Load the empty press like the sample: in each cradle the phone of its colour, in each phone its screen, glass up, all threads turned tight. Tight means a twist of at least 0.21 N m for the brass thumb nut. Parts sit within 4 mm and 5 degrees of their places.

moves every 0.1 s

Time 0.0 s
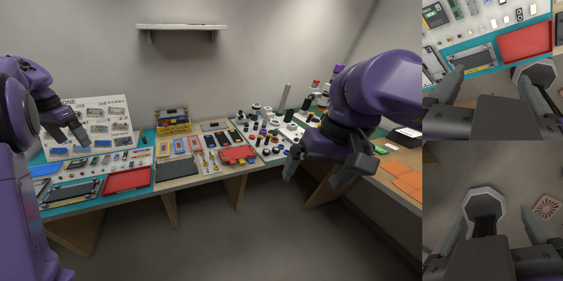C538 R560571306500600500598500479094e614531243 L382577350500600500598500479094e437517287

hold
R500499500 L500499500
R500495500e500495500 L500495500e500495500
R500489500e500490500 L500490500e500490500
R500483500e500483500 L500483500e500483500
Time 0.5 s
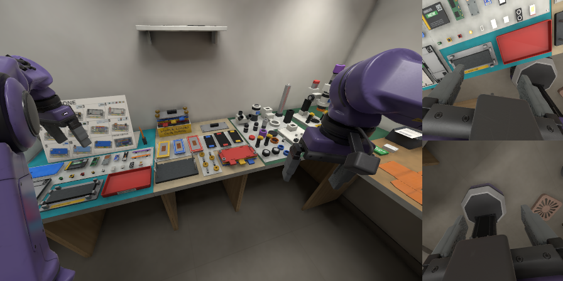C538 R560570306500600500598500479094e614532243 L382577350500600500598500479094e437518287

R500478499e500478500 L500477499e500478500
R500472500e499473499 L500472500e500474499
R500467500e498470499 L500467500e499472499
R500468500e499470499 L500468500e499472499
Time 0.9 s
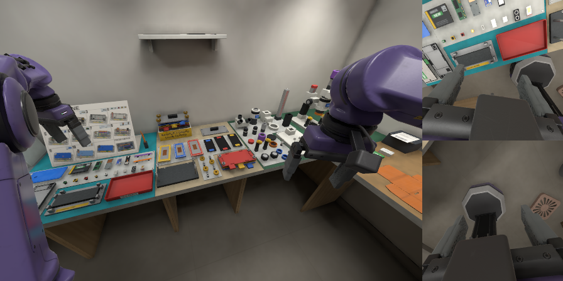C538 R560569306500600500598500479094e614532243 L382576350500600500598500479094e436518287

R500470500e500472500 L500470500e500472500
R500473500e500473500 L500472500e500472500
R500473500e500473500 L500472500e500472500
R500472500e500472500 L500472500e500472500
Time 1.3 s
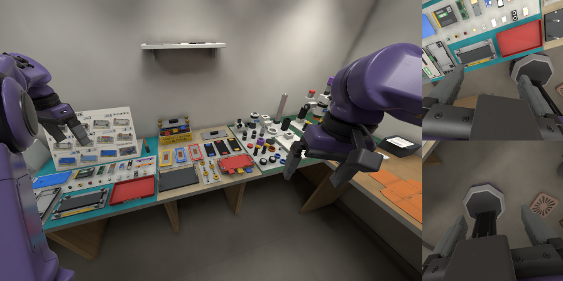C538 R560569306500600500598500479094e614531243 L382576350500600500598500479094e436517286

R500471499e500471500 L500471500e500472500
R500472500e500472500 L500472499e500472500
R500472500e500472500 L500472500e500472500
R500473500e500473500 L500473500e500472500
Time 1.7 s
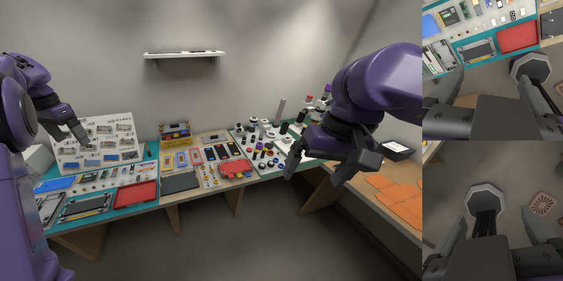C538 R560569306500600500598500479094e614532243 L382576350500600500598500479094e436518286

R500472500e500472500 L500472500e500472500
R500471500e500472500 L500472500e500472500
R500472500e500472500 L500473499e500472500
R500473500e500472500 L500473500e500472500
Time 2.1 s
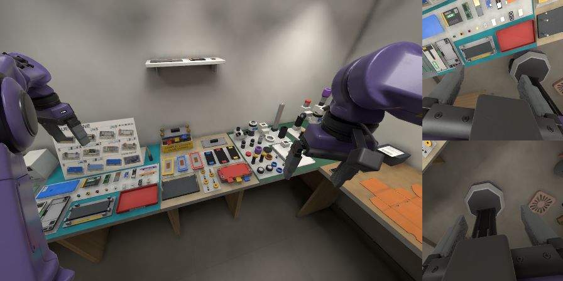C538 R560569306500600500598500479094e614532243 L382576350500600500598500479094e436518286

R500474500e501472500 L500473500e500472500
R500472500e500472500 L500472500e500472500
R500471500e500472500 L500471500e500472500
R500472499e500472500 L500472500e500472500
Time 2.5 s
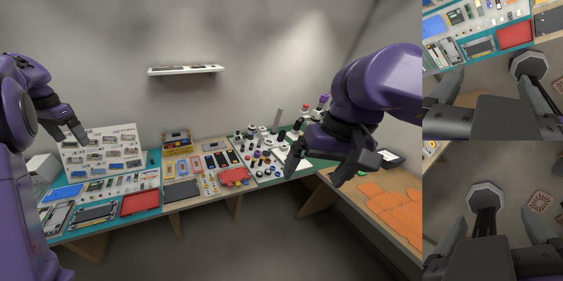C538 R560569306500600500598500479094e614531243 L382576350500600500598500479094e436517286

R500472499e500472500 L500472500e500472500
R500472499e500472500 L500472500e500472500
R500473500e501473500 L500474500e501472500
R500477500e502474501 L500477500e501472501
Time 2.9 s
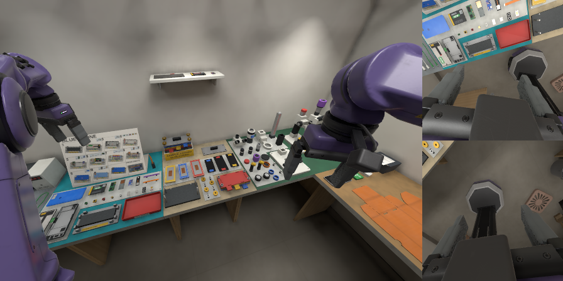C538 R560569305500600500598500479094e614532243 L382576350500600500598500479094e436518286

R500482500e502479501 L500482500e501476501
R500489500e502486501 L500488500e501484501
hold
hold
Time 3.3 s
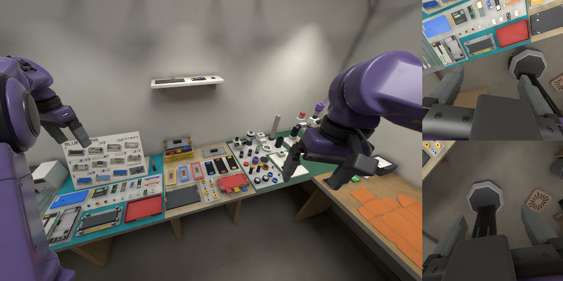C538 R560571306500600500598500479094e614532243 L382578350500600500598500479094e437517287

hold
hold
B500500502
B500500511
B500500524
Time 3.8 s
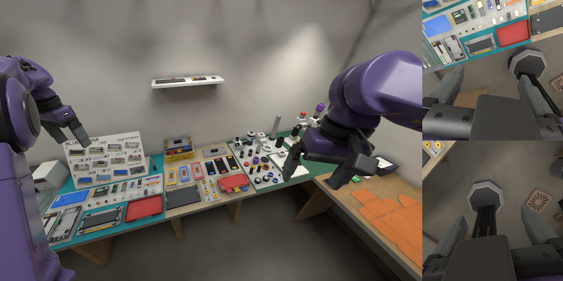C538 R560571305500600500598500479094e614532244 L382578350500600500598500479094e436517286

L499500499 B500500538
R498499501 B500500550
L497500498 B500500560
B500500568
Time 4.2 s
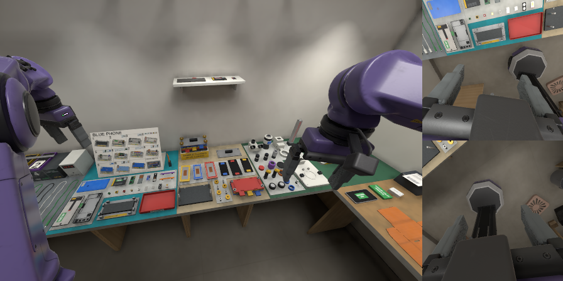C538 R560571306500600500598500479094e614532243 L382578350500600500598500479094e437517287

B500500574
L499500499 B500500578
R499499500 B500500579
B500500578
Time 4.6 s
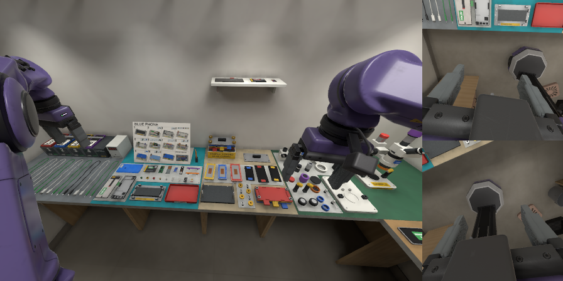C538 R560571306500600500598500479094e614532243 L382578350500600500598500479094e436517287

B500500575
R500500499 B500500569
B500500561
B500500551
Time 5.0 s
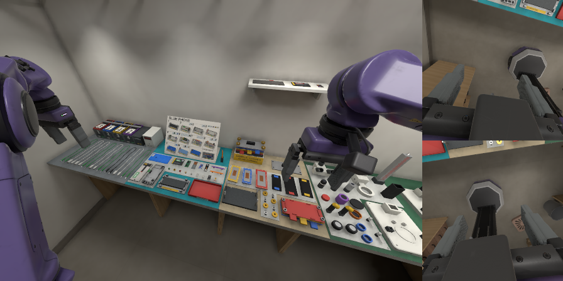C538 R560571306500600500598500479094e614531243 L382578350500600500598500479094e437517286

R502500499 L502499500 B500500540
B500500527
L502499501 B500500513
R502500499 L503499501 B505500503
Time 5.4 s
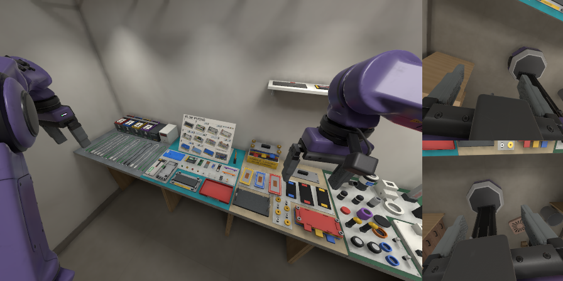C538 R560571306500600500598500479094e615531243 L382578350500600500598500479094e437517287

B517500498
B533500497
B547500496
B556500496
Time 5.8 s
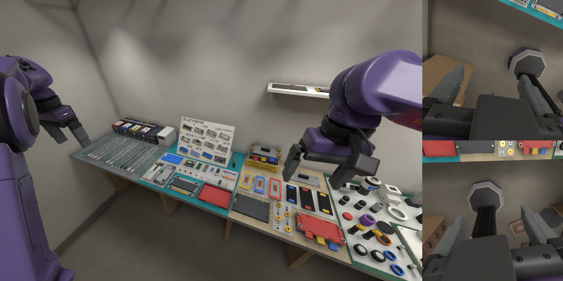C537 R560571306500600501598500479094e615532245 L382577351500600501598500479094e437517289

R501502507 B560500496
B558500496
B550500496
B539500497
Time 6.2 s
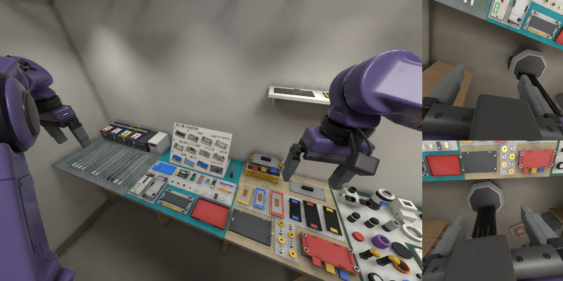C538 R560571305500600500598500479094e614531242 L382578350500600500598500479094e436517285

B525500498
hold
hold
hold
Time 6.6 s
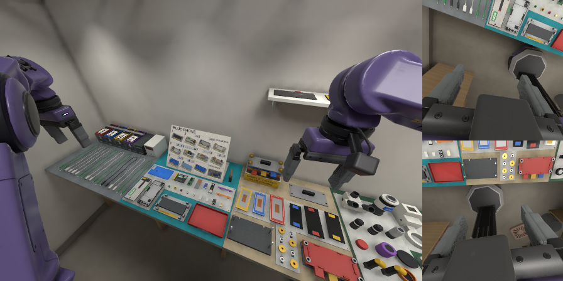C538 R560571305500600500598500479094e614531242 L382578350500600500598500479094e436517286

hold
hold
hold
hold
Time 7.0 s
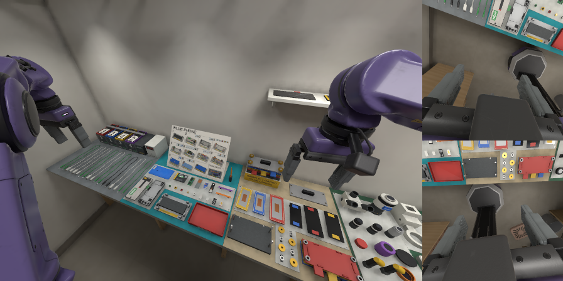C538 R560571306500600500598500479094e614532243 L382577350500600500598500479094e437517287

hold
hold
R500500499
R501505502500501500500
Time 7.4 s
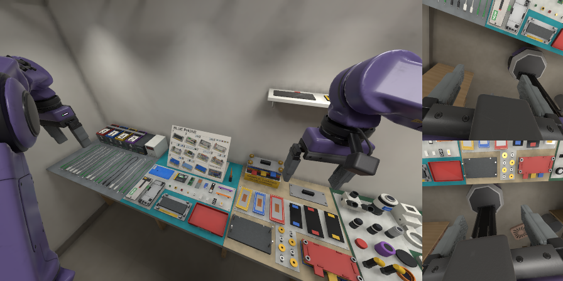C538 R560571306500600500598500479094e614532244 L382577350500600500598500479094e437517287

R503515507499503500500e500501502
R505529511497506501500e500502504
R508545515496508501500e499502507
R513561518496510501500e500504509
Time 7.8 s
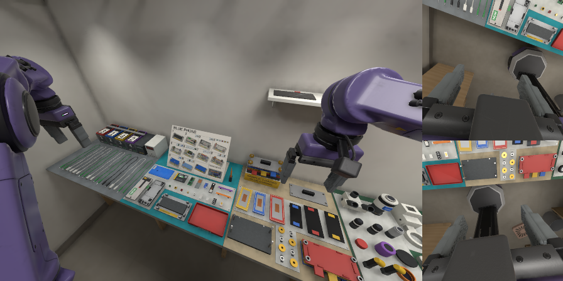C538 R561578308499600498597500474094e614532245 L382577350500600500598500479094e437517287

R520576520497512500500e500505510
R527590518498512500500e500506511
R535601513499512499500e501507512
R542608505501510498500e501508512
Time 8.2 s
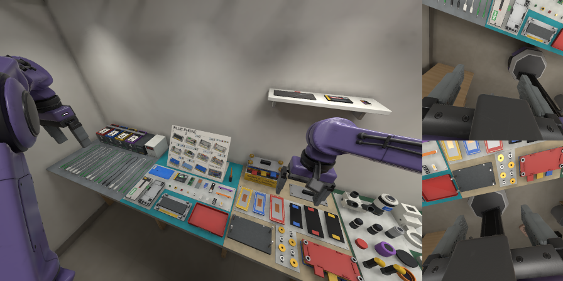C538 R569605314499600494592499462094e614534248 L382577350500600500598500479094e437517287

R549611495502507497500e501508512
R553609483503504497500e501508511
R555603471503501497500e501508510
R554593461504498498500e501508508
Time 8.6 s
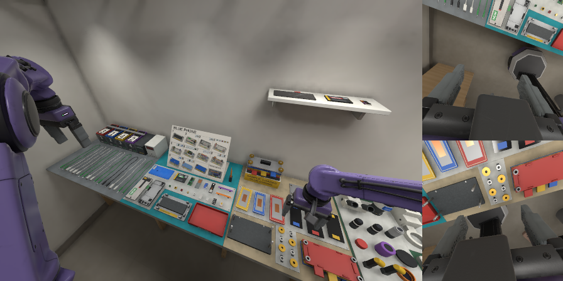C538 R585641311501600495590497456094e614537252 L382578350500600500598500479094e437517287

R550581453503496499500e501507507
R543567449503495500500e501505506
R536554448502495501500e500504506
R528541452502495501500e499503505
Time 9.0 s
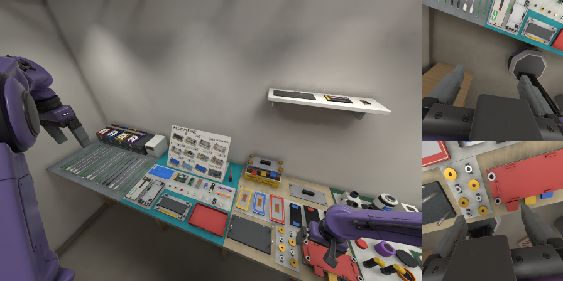C538 R600665296502600499592498460094e615539255 L382577350500600500598500479094e437517287

R521530459501496501500e499502504
R514519469501497501500e499501503
R508511480500498501500e499501502
Re499500502
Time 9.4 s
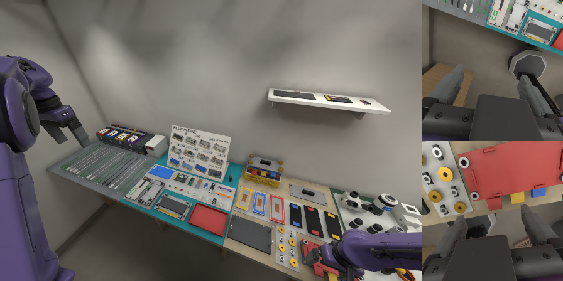C538 R605673285500600500593500463094e615540255 L382577350500600500598500479094e437517287

hold
hold
hold
R501505500500500500460
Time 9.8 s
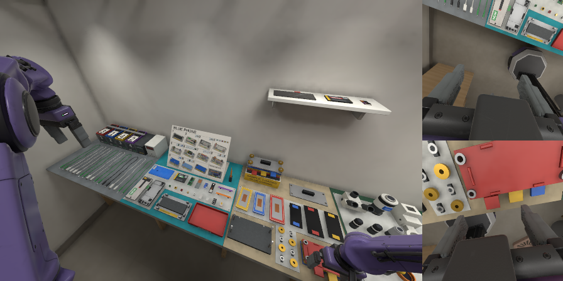C538 R606674283500600500593500464094e615540256 L382577350500600500598500479094e437517287

R501512500500500500460
R501523501500499500460e496516522
R501531501500499500486e494522529
R501530502501499500500e493522528
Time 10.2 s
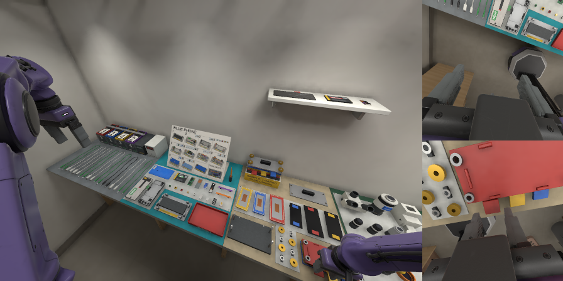C538 R606678284500600500593500464040e614544262 L382577350500600500598500479094e437517287

R501524501501499500500e493518523
R500514500e495511514
R500507500
hold
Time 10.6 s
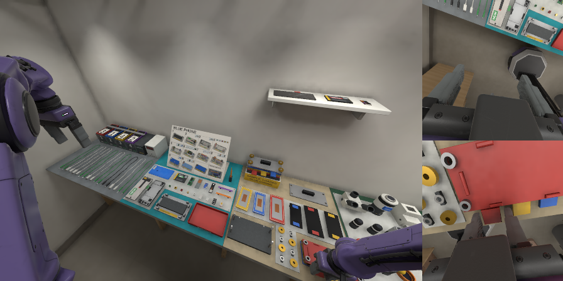C538 R606686284500600500594500466040e612549267 L382578350500600500598500479094e437517287

hold
hold
R500500500500500500480
hold
